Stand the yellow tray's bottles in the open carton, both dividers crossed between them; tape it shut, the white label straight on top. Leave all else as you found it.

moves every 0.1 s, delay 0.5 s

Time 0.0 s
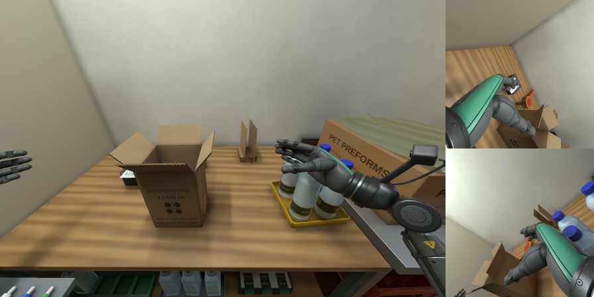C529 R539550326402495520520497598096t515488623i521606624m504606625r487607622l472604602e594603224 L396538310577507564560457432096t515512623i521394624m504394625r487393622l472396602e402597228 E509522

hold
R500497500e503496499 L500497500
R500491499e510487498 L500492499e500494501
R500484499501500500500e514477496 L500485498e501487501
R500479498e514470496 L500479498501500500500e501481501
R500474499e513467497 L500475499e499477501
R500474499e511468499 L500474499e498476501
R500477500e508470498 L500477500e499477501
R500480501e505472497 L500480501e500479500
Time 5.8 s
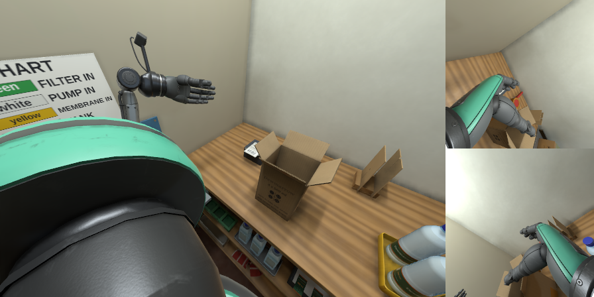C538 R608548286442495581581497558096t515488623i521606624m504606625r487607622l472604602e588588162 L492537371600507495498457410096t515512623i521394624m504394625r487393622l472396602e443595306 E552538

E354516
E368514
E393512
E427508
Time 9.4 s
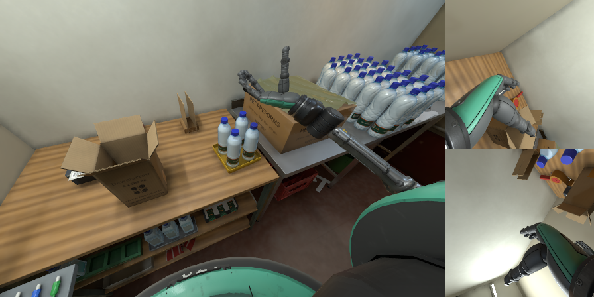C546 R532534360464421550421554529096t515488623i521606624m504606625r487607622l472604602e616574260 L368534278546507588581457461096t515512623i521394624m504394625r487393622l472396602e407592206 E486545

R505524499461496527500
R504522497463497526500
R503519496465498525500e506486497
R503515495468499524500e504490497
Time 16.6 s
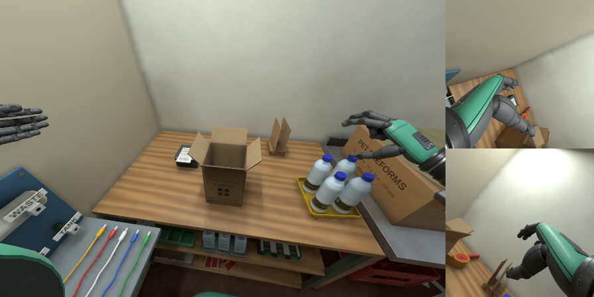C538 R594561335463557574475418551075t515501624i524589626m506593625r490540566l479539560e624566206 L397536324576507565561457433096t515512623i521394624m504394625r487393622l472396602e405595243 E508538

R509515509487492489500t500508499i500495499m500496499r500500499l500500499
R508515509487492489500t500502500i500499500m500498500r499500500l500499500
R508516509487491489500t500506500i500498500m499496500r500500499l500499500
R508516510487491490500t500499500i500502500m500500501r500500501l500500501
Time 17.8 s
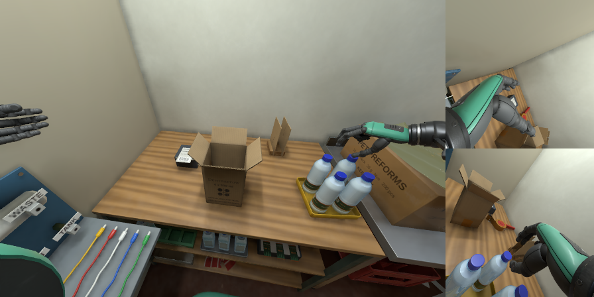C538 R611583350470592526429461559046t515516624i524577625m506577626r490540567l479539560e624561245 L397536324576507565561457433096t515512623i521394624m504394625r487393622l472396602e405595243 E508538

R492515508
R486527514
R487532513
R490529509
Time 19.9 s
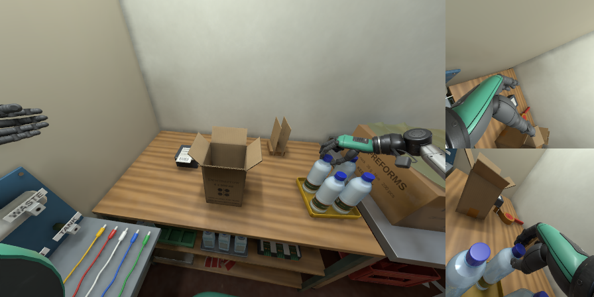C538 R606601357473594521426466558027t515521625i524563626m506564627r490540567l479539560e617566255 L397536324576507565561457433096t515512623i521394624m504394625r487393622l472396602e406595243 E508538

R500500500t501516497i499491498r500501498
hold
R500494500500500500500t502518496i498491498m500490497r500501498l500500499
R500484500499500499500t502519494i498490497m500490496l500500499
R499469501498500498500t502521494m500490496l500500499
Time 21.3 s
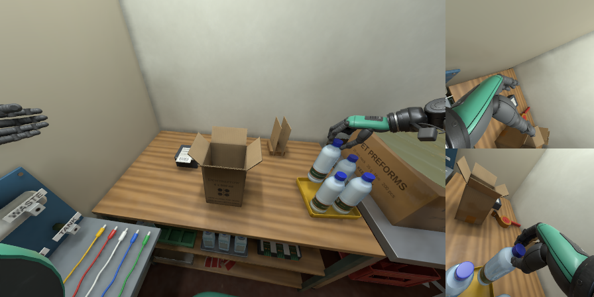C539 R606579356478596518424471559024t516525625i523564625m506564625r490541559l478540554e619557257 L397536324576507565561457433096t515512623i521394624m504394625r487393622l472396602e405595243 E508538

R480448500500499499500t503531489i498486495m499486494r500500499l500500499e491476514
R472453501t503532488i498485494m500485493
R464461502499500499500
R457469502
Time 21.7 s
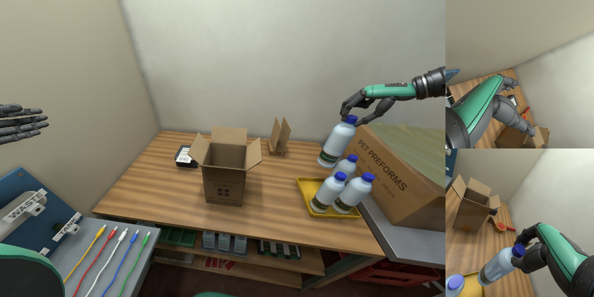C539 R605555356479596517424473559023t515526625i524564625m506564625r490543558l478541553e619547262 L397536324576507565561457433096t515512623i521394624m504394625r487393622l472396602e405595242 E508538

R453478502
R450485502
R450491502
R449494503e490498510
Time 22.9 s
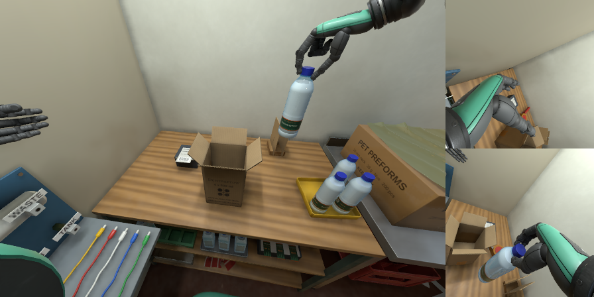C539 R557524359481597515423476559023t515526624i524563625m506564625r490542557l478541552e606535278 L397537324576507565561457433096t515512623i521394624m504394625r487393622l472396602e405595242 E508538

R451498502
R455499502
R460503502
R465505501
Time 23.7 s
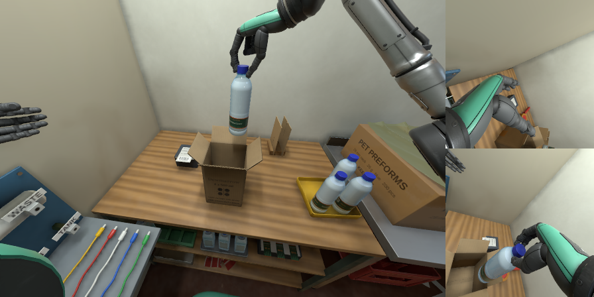C539 R514523361481597515423476559022t515526624i524563625m506564625r490542557l478541552e587531289 L397536324576507565561457433096t515512623i521394624m504394625r487393622l472396602e405595243 E508538

R499499499
hold
hold
hold
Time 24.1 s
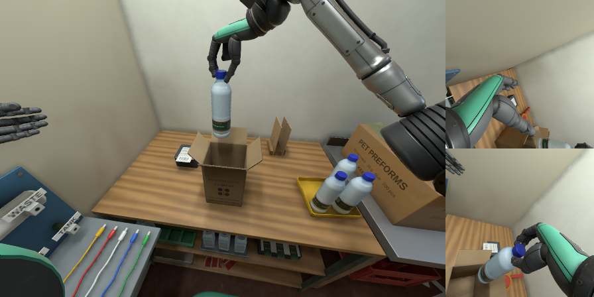C539 R500527362481597515423475559023t515526624i524563625m506564625r490543556l478541551e579531291 L397536324576507565561457433096t515512623i521394624m504394625r487393622l472396602e405595243 E508538

hold
R500497499
hold
hold
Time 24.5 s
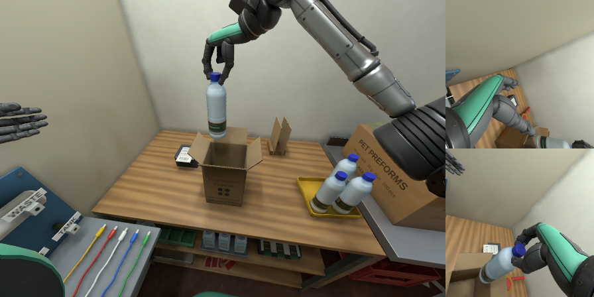C539 R498528362481597515423475559023t515526624i523564625m507564625r490543556l478542551e578531292 L397536324576507565561457433096t515512623i521394624m504394625r487393622l472396602e405595243 E508538

hold
R501509499499500500500
R501521500499500501500
R501527501e510515497
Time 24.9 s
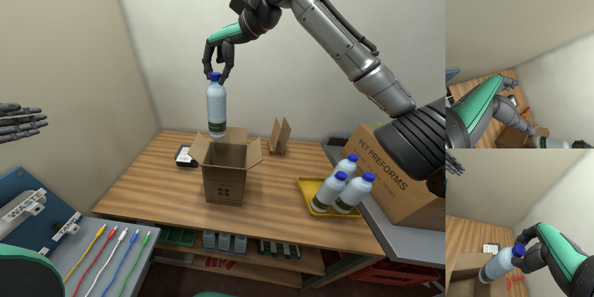C539 R498528362480597515423475559023t515526624i523564625m507564625r490543556l478542551e578531292 L397536324576507565561457433096t515512623i521394624m504394625r487393622l472396602e405595243 E508538

R502525501
R501524500
R500526499
R500527499
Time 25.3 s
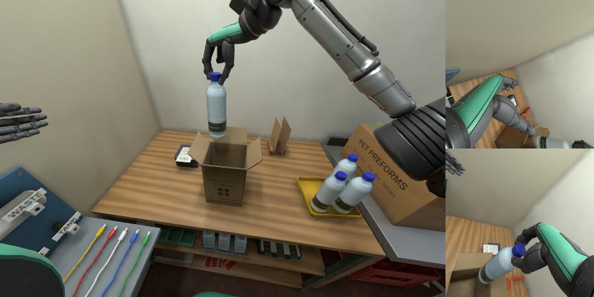C539 R498528362480597515423475559023t515526624i523564625m507564625r490543556l478542551e578532292 L397536324576507565561457433096t515512623i521394624m504394625r487393622l472396602e405595243 E508538

R501530499
R501536499
R500542499
R500545499
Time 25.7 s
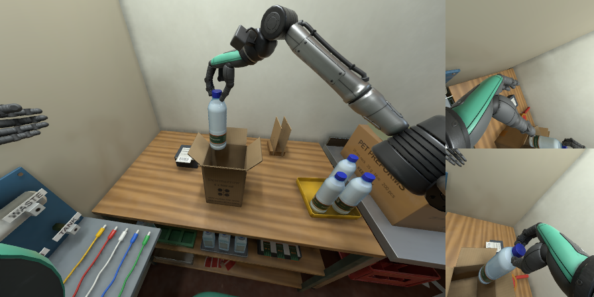C539 R498542363480597515424475559023t515526624i523564625m507564625r490543556l478542551e581539291 L397537324576507565561457433096t515512623i521394624m504394625r487393622l472396602e405595242 E508538

R501546499501500501500e507522492
R500546499t502533487m499487495e507521491
R501546500501501500500
R500545499501500500500
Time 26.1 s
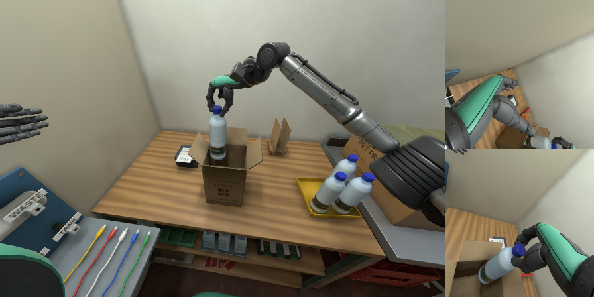C539 R498556362480597514423475559023t515526624i523564625m507564625r490543556l478542551e584547289 L397537324576507565561457433096t515512623i521394624m504394625r487393622l472396602e406595242 E508538

R500543499501500500500
R501534499
R501525499
R500516499501500500500
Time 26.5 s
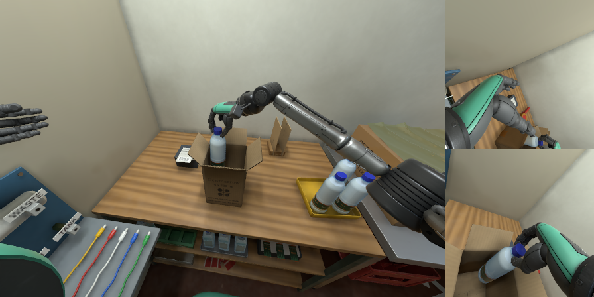C539 R498576362479596515424474559023t515526624i523564625m506564625r490543556l478542551e587557286 L397537324576507565561457433096t515512623i521394624m504394625r487393622l472396602e406595242 E508538

R500512499
R500506499
hold
hold
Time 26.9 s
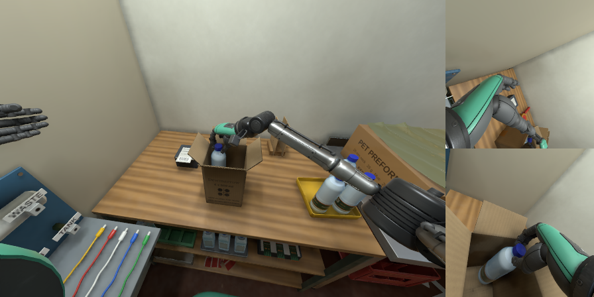C539 R498594362479596516424473559023t514526624i523564625m506565626r490543556l478542551e587566282 L397536324576507565561457433096t515512623i521394624m504394625r487393622l472396602e405595242 E508538

R500501499t502517495i499493498m500492497
Rt500499500i500499500m500499500
R501501499i500501500m500501500
Rt500499500i500502500m500502500
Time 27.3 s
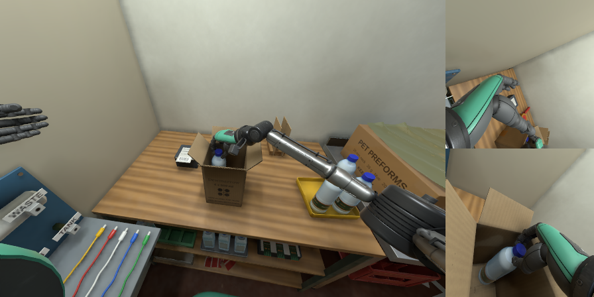C539 R498600362478596517424473559023t514527624i523564625m506565626r490543556l478542551e586568281 L397536324576507565561457433096t515512623i521394624m504394625r487393622l472396602e405595243 E508538

Rt500499500i500502500m500502500
Rt500498500i500503500m500502500
Rt501494500i500507500m500507500r500498504l501498503
R500500500t501496500i500506500m500507499r500499503l500499503
Rt501498500m501506499r500498507l500499503
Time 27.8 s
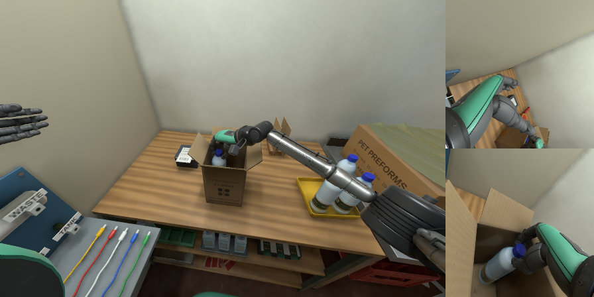C538 R498600362479596517424473559027t514524624i524565626m506566626r490543556l478542551e587568281 L397536324576507565561457433096t515512623i521394624m504394625r487393622l472396602e405595243 E508538

Ri500501500m501501500l501498503
Rt500501500m500498500r500500504l501498505
Rr500500502
R501499500r500500502l500501503
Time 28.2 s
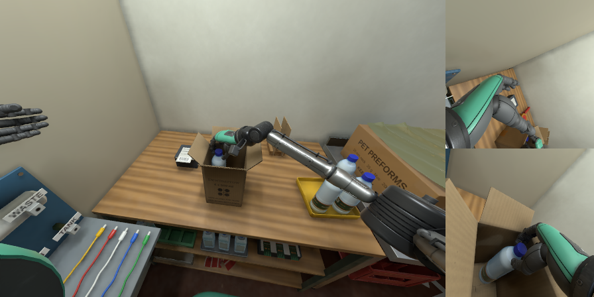C539 R498600362479596517424473559032t514522624i524569626m506570626r490543556l478542551e587568281 L397536324576507565561457433096t515512623i521394624m504394625r487393622l472396602e405595243 E508538

Rl501500502
R501497499r500500502
R500494499r500499501
R500493500
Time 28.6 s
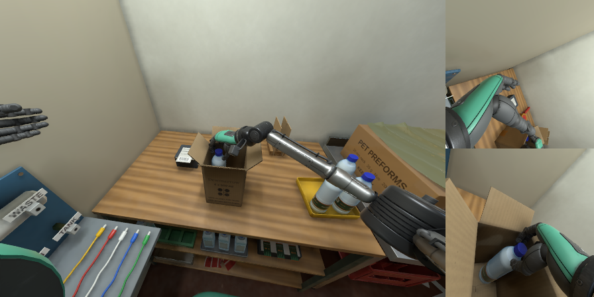C538 R498600362479596517424473559038t515520624i524573626m506574625r490541563l478539557e587568281 L397536324576507565561457433096t515512623i521394624m504394625r487393622l472396602e405595243 E508538

hold
hold
hold
hold
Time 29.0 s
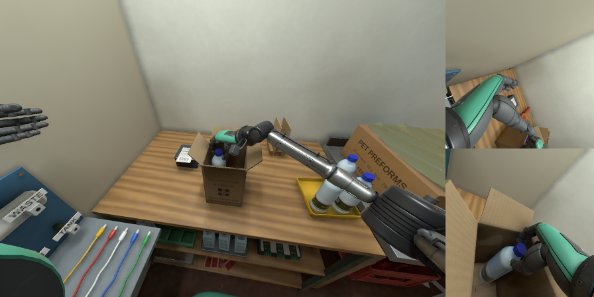C538 R499600362479596517424473559037t515521624i524573626m506573625r490541566l479539560e587568281 L397536324576507565561457433096t515512623i521394624m504394625r487393622l472396602e405595243 E508538

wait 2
R500500501
hold
R500500500
hold
R500497500
R500484500
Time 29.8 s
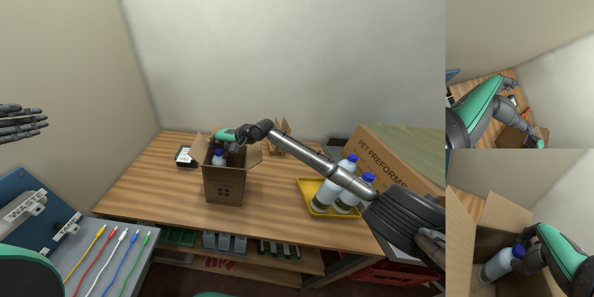C538 R499598362479596517424473559037t515521624i524573626m506573625r490540566l479539560e587568282 L397536324576507565561457433096t515512623i521394624m504394625r487393622l472396602e405595243 E508538

R500468499e503485505
R500459499e504480507
R501455500
R502452499
R507448499
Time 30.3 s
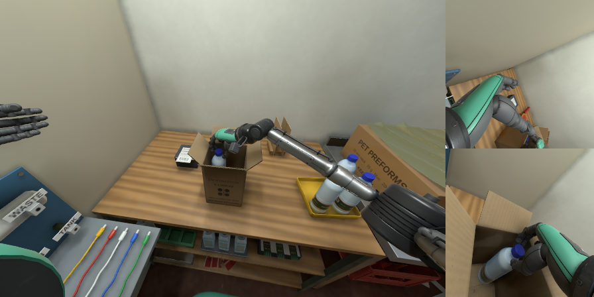C538 R499598362479596517424473559037t515521624i524573626m506573625r490540566l479539560e587568282 L397536324576507565561457433096t515512623i521394624m504394625r487393622l472396602e405595243 E508538

R522458497500501501500
R538470494500503501500
R549484492500504501500
R554494492501504500500
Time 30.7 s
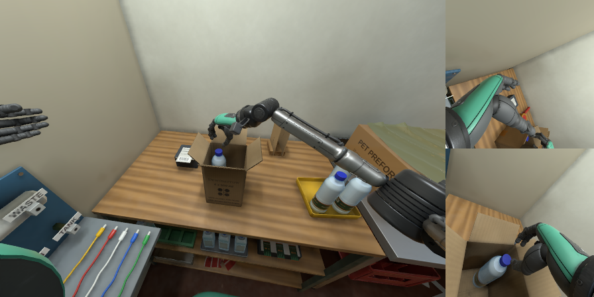C538 R499580362479596517424473559037t515521624i524573626m506573625r490540566l479539560e588561284 L397536324576507565561457433096t515512623i521394624m504394625r487393622l472396602e406595243 E508538

R555500493501504500500e535499474
R554500493500503500500e532499473
R553500492500503501500e529500472
R553501492500504501500
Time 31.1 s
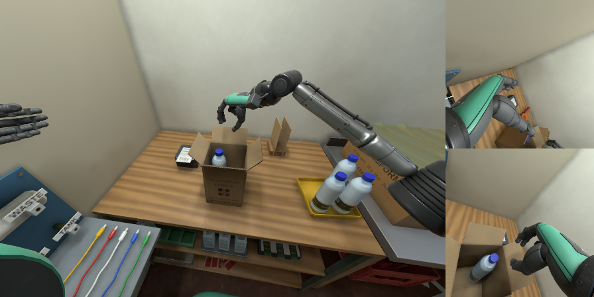C539 R510564361478596518426472561037t515521624i524573626m506573625r490540566l479539560e594554284 L397537324576507565561457433096t515512623i521394624m504394625r487393622l472396602e406595243 E508538

R554499492500504500500
R555499492500504500500
R554500492500504500500
R554501492500504500500
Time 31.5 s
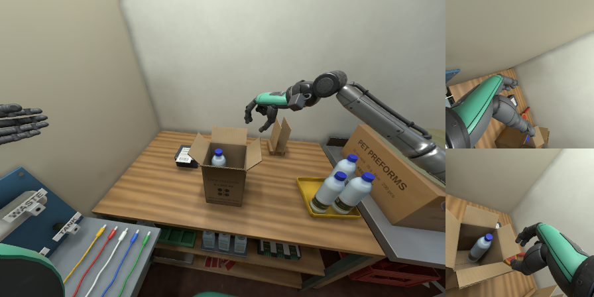C538 R533564358479596520429471565037t515521624i524573626m506573625r490540566l479539560e608554273 L397536324576507565561457433096t515512623i521394624m504394625r487393622l472396602e405595243 E508538

R554500492500503500500
R554500492500503501500
R554500493501504501500e512492475
R554500493501504500500e510492477
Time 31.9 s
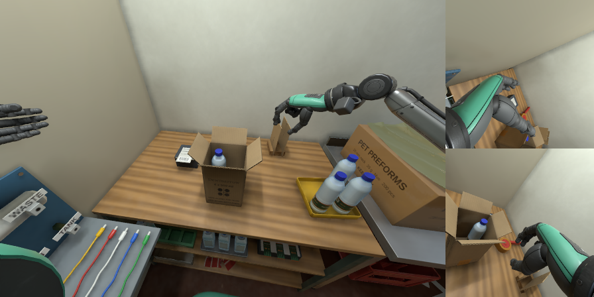C538 R556564355479595522434469569037t515521624i524573626m506573625r490540566l479539560e618554261 L397536324576507565561457433096t515512623i521394624m504394625r487393622l472396602e405595243 E508538

R554499492500504500500e508492481
R553500492500504500500e506494484
R553500492500504500500e505494486
R554500493501504501500
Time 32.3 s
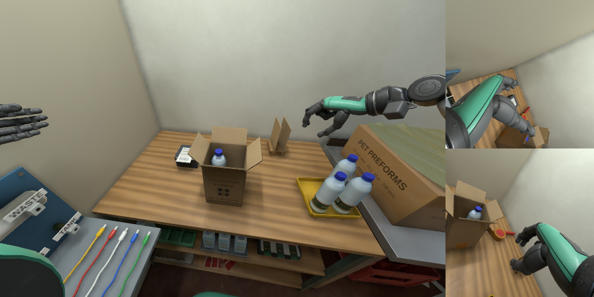C538 R579564352479595524438468572037t515521624i524573626m506573625r490540566l479539560e625553249 L397536324576507565561457433096t515512623i521394624m504394625r487393622l472396602e405595243 E508538

R554500492501504501500
R554501492500504500500
R552506494500504500500
R548514497500504500500
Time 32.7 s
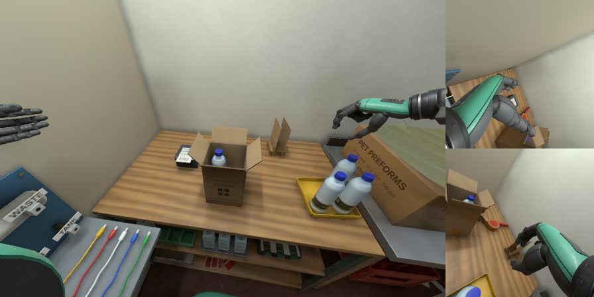C538 R602564349481595526442467575037t515521624i524573626m506573625r490540566l479539560e629550241 L397536324576507565561457433096t515512623i521394624m504394625r487393622l472396602e405595243 E508538

R533530504
R516542511500502500500
R501550515e494514510
R494547515
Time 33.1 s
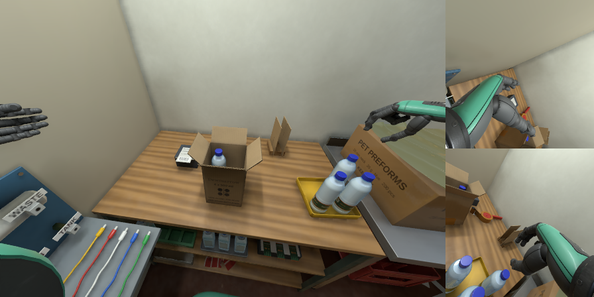C538 R625564346481594528447466578037t515521624i524573626m506573625r490540566l479539560e630548237 L397536324576507565561457433096t515512623i521394624m504394625r487393622l472396602e405595243 E508538

R494530509
hold
R500500500
hold
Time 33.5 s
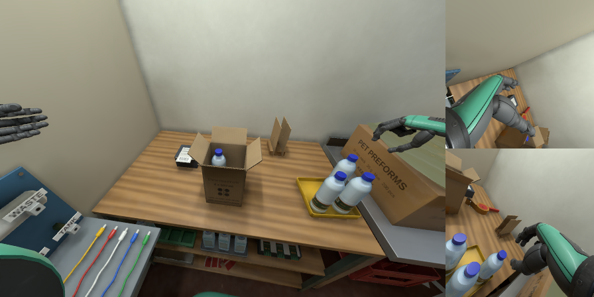C538 R637578348481594529450465580037t515521624i524573626m506573625r490540566l479539560e628552241 L397536324576507565561457433096t515512623i521394624m504394625r487393622l472396602e405595243 E508538

R499501501t500497500i500502500m500503500
R494510506t500496500i500504500m500504500
R489519511t500496500
R490524511
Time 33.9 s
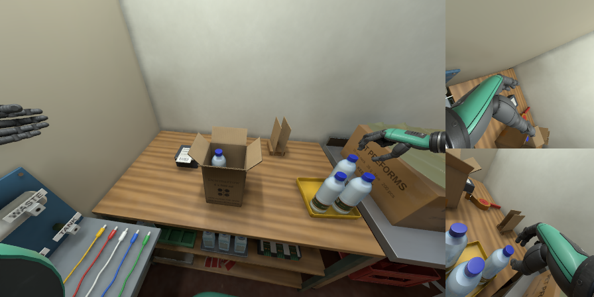C538 R635589351482594529450466580037t515521624i524573626m506573625r490540566l479539560e626556243 L397537324576507565561457433096t515512623i521394624m504394625r487393622l472396602e406595243 E508538

R494523508500500499500
R496519506
R497514504
R498507502
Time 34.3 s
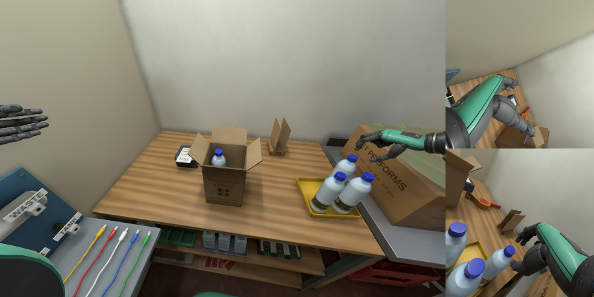C538 R633591353482594529450466580043t515518624i524576626m506576625r490540566l479539560e626557244 L397537324576507565561457433096t515512623i521394624m504394625r487393622l472396602e406595243 E508538

hold
hold
hold
hold
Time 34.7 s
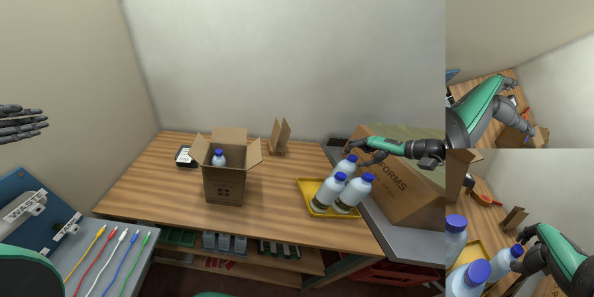C538 R631600356482594529450466580045t515517624i524577626m506577625r490540566l479539560e623561248 L397537324576507565561457433096t515512623i521394624m504394625r487393622l472396602e406595243 E508538

Rt500507500i500493500m500494500
Rt500512500i500488500m500489500
Rt500513500i500487500m500488500
Rt500499500i500486500m500488500
Rt501505499i499496499m500498499
Rt501510497r500501498l500501498
Rt502517497i499496498m500497498l500500498
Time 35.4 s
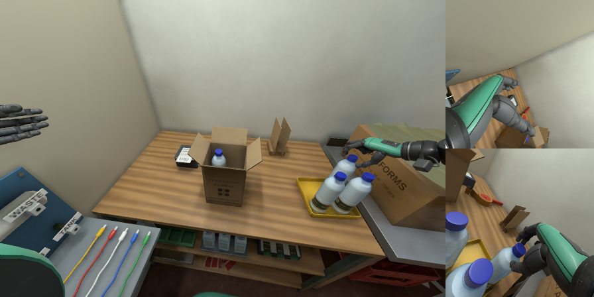C538 R630601357482594529450466580043t515518624i524576626m506576625r490540566l479539560e623562248 L397537324576507565561457433096t515512623i521394624m504394625r487393622l472396602e406595243 E508538

Rt502516497r500500497l500500498
Ri499492498m500493498r500500497l500500498
Rt501515497i499491498m500493498
Rt501516496i498490497m500492497r500501498l500501498
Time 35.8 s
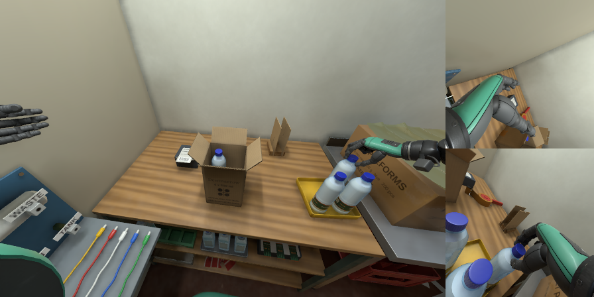C538 R630601357482594529450466580028t514521625i524563627m506564626r490540566l479539560e623561248 L397537324576507565561457433096t515512623i521394624m504394625r487393622l472396602e406595243 E508538

hold
Rt502518495i498490497m500492497r500501498l500501498
R500500501t502520495m500491497
hold
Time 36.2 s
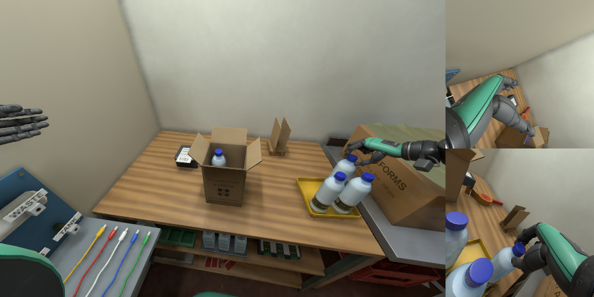C538 R630601357483594529450466580026t515526624i524566626m506567626r490540563l479539557e623561248 L397537324576507565561457433096t515512623i521394624m504394625r487393622l472396602e406595243 E508538

Rt502522494i498488497m499490497r500500499
hold
Rt503524493i498487496m499489496l501500499
R500499501t503525492m500489495r500501499
R500491501499500500500
R499480501498500499500t503527491i498486495m500488495r500501499l500501499
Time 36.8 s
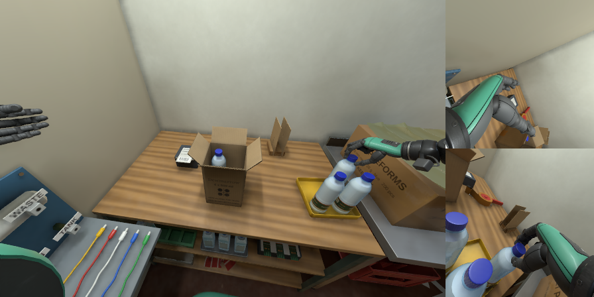C538 R630601357483594529450467580025t515526625i524565626m507566626r490542560l478540554e623561248 L397537324576507565561457433096t515512623i521394624m504394625r487393622l472396602e406595243 E508538

R499464501498499498500t503528490
R499452499t503530489i498486495r500500499
R499445498499499499500
R500443498t504531489i497485495m500487495r499500498l500500499e504478505
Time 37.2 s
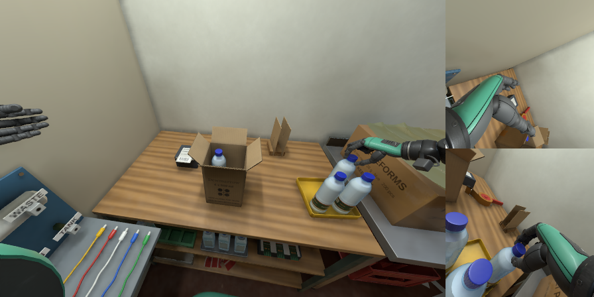C538 R630601357483594529450467580024t515526625i524565626m506565626r490542559l479540554e623561249 L397537324576507565561457433096t515512623i521394624m504394625r487393622l472396602e406595243 E508538

R499442499499499500500t504532488e502477508
R499443500e499479511
R498444500499499500500e496479513
R496444499499499499500
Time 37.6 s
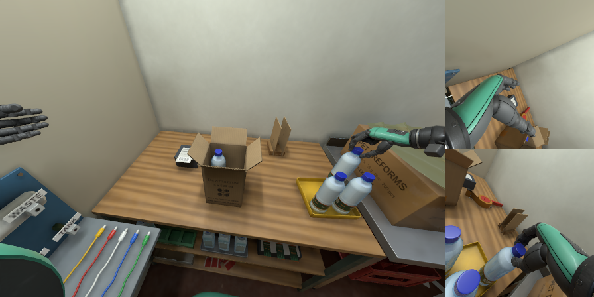C539 R630589357484595525449470580023t515526624i524564626m506565625r490542558l478541553e624557249 L397537324576507565561457433096t515512623i521394624m504394625r487393622l472396602e405595242 E508538

R491445499
R486447500499499499500
R479450500
R472455500499499500500
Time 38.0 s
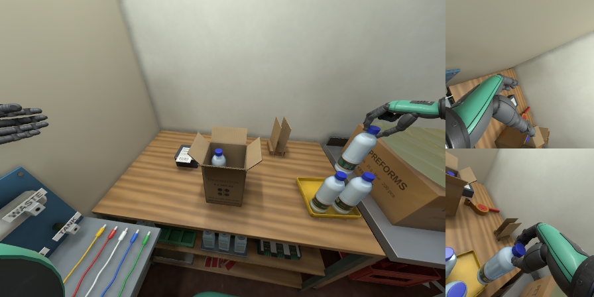C539 R630566357485596524447472580023t515526625i524564626m507565625r490542556l478541552e624548252 L397536324576507565561457433096t515512623i521394624m504394625r487393622l472396602e405595243 E508538

R465462501500498500500
R459469501500498500500
R454478501e498495503
R452485501500499500500
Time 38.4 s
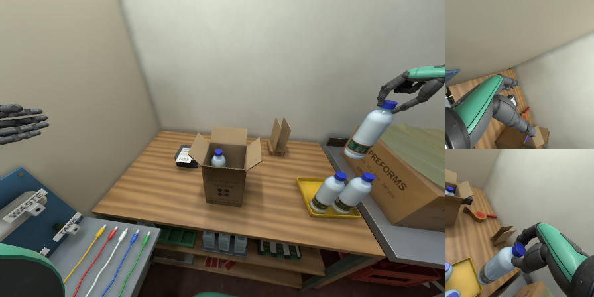C538 R627544357486596522446473580023t515526625i524564626m507565625r490542556l478541552e622539259 L397537324576507565561457433096t515512623i521394624m504394625r487393622l472396602e405595243 E508538

R451490501500498500500
R450493501
R450496501
R450498501500499500500
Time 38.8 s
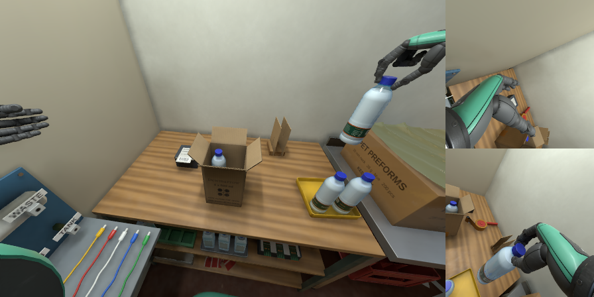C538 R613528357486597521444474579023t515526625i524564626m507565625r490542556l478541552e619534263 L397537324576507565561457433096t515512623i521394624m504394625r487393622l472396602e405595242 E508538

R450498501500498500500e493501508
R450498501e491498511
R450498501500499501500e489498513
R449498501500498501500e487499514
